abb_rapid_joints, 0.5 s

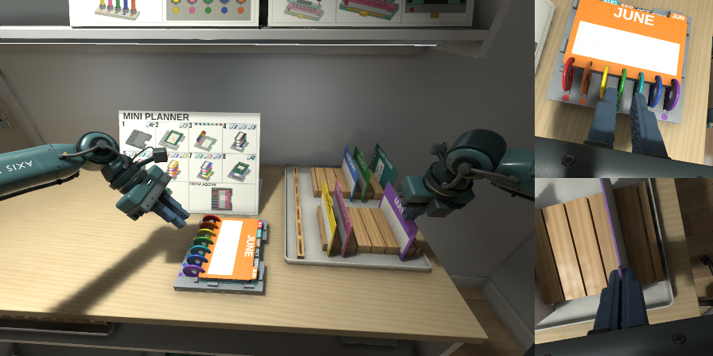R joints 75 76 -74 114 -107 80 48, 462 -374 121, 33 -7 -94, -17 -99 1, 1. L joints 94 46 -102 85 -52 65 -71, 505 145 119, -9 -59 -80, -99 17 -2, 15. Torso joints 346. Base. Head -6 35. Camera 117 -9 491, 81 -9 -57, -11 -99 0
T_ROB_R: MoveAbsJ [75.0,76.0,-73.7,113.8,-107.5,79.9,48.0], vmax, fine, tool0;
T_ROB_R: g_MoveTo 0.8;
T_ROB_L: MoveAbsJ [93.7,45.8,-101.7,85.2,-52.3,65.1,-71.3], vmax, fine, tool0;
T_ROB_L: g_MoveTo 15.0;
Set_torso [345.6];
Set_base [0.0,0.0,0.0];
Set_head [-6.0,35.1];

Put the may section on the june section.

T_ROB_R: MoveAbsJ [83.4,70.7,-66.9,114.0,-100.1,93.0,51.1], vmax, fine, tool0;
T_ROB_R: g_MoveTo 0.0;
Set_base [0.1,0.2,0.0];
Set_head [-5.9,35.1];
